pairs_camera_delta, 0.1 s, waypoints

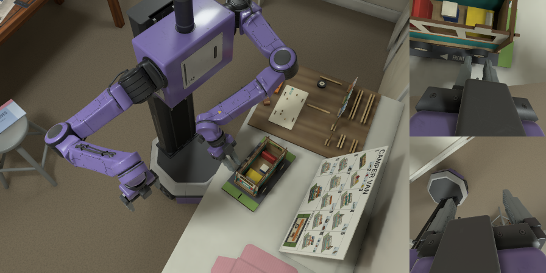R -192 185 1128, 3 49 87, -71 62 -33, 94. L 110 108 1364, 49 72 50, -66 67 -33, 26. Base. Camera 1298, -3 -49 -87

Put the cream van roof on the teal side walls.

R: position x=+0 y=+0 z=+0 | L: position x=+9 y=-40 z=-16 rotation rx=+12.2 ry=+13.7 rz=+12.4 | base forward=+0 left=+0 turn_left=+0.0
